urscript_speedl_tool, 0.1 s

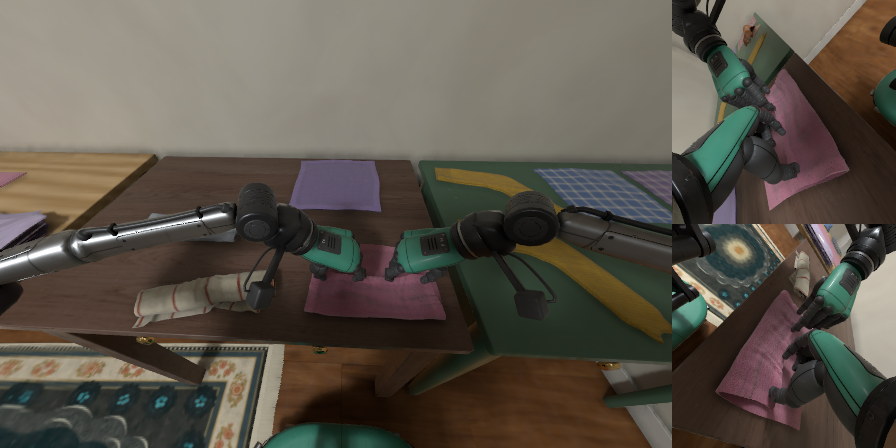R 136 392 228, 2 98 18, -100 0 7, 32, tips 15 14 124, 15 79 125, 7 43 74, -10 40 66, -21 39 60. L 2 391 232, 2 98 19, -100 1 5, 32, tips 15 -14 124, 15 -79 125, 7 -43 74, -10 -41 66, -22 -39 60. Base. Head 3 32. Camera 1194, -1 72 69, 100 1 0

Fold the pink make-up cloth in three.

speedl(in_tool([-0.016, 0.007, 0.016, 0.03, 0.14, 0.00]), a=5) # right
rq_move(170) # right
set_thumb([0.000, 0.000, 0.000]) # right
set_index([0.000, 0.000, 0.000]) # right
set_middle([0.000, 0.000, 0.000]) # right
set_ring([0.000, 0.000, 0.000]) # right
set_little([0.000, 0.000, 0.000]) # right
speedl(in_tool([-0.009, 0.000, 0.000, 0.01, 0.13, 0.01]), a=5) # left
rq_move(169) # left
set_thumb([0.000, 0.000, 0.000]) # left
set_index([0.000, 0.000, 0.000]) # left
set_middle([0.000, 0.000, 0.000]) # left
set_ring([0.000, 0.000, 0.000]) # left
set_little([0.000, 0.000, 0.000]) # left
set_base([0.000, 0.000, 0.00])
set_head([0.00, 0.00])
